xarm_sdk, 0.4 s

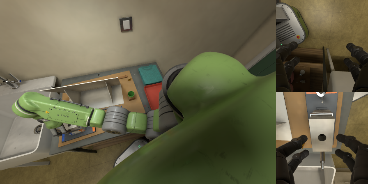R 474 152 147, 5 10 -99, -91 41 -1, 59, tips 18 -37 147, 18 37 147, -18 37 146, -18 -38 146. L 144 435 49, 0 0 -100, 42 91 0, 101, tips 18 58 147, 18 -58 147, -18 -58 147, -18 59 147. Base. Camera 83 -46 733, 39 -37 -84, -68 -73 0
right.set_servo_cartesian([474.3, 151.8, 147.2, -179.7, 6.7, -114.4])
right.set_gripper_position(397)
right.move_thumb(18.1, -37.4, 146.8)
right.move_index(18.4, 37.5, 146.8)
right.move_middle(-18.4, 37.2, 146.1)
right.move_ring(-18.4, -37.8, 146.2)
left.set_servo_cartesian([143.8, 435.2, 49.3, -179.9, 0.0, 155.4])
left.set_gripper_position(678)
left.move_thumb(18.4, 58.3, 147.1)
left.move_index(18.4, -58.2, 147.0)
left.move_middle(-18.4, -57.8, 147.3)
left.move_ring(-18.4, 58.6, 146.8)
base.move(0.0, 0.0, 0.0)

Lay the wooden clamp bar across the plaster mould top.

right.set_servo_cartesian([487.4, 124.5, 232.9, -178.8, 6.0, -114.3])
right.set_gripper_position(395)
right.move_thumb(18.2, -37.4, 146.9)
right.move_index(18.4, 36.9, 146.7)
right.move_middle(-18.4, 37.6, 146.2)
right.move_ring(-18.4, -38.2, 146.2)
left.set_servo_cartesian([143.8, 435.3, 49.3, -179.9, 0.0, 155.4])
left.move_thumb(18.4, 58.1, 147.1)
left.move_index(18.4, -58.6, 146.9)
left.move_middle(-18.4, -57.9, 147.2)
left.move_ring(-18.4, 58.3, 146.8)
base.move(0.0, -0.1, 0.0)
